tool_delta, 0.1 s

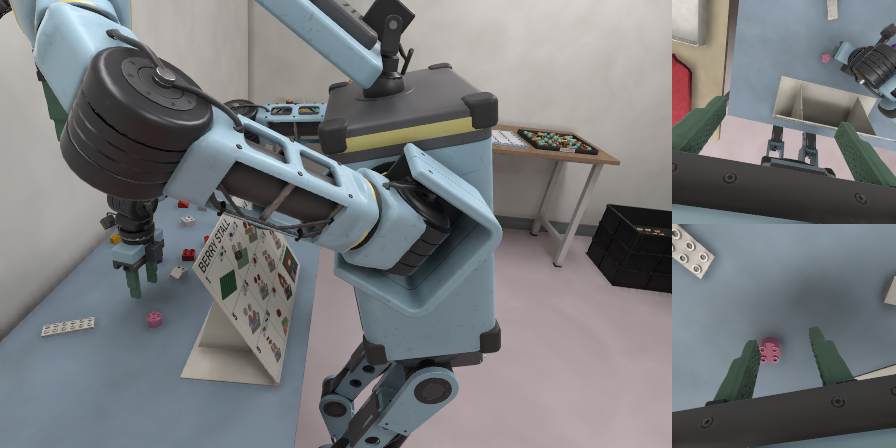R -371 605 766, -1 100 0, 21 1 98, 50. L -317 180 576, 0 100 0, 2 0 100, 110. Base. Camera 681, 5 47 88, 100 -9 0

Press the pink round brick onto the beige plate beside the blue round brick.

R473477514500499517500 L500500500 B500500500
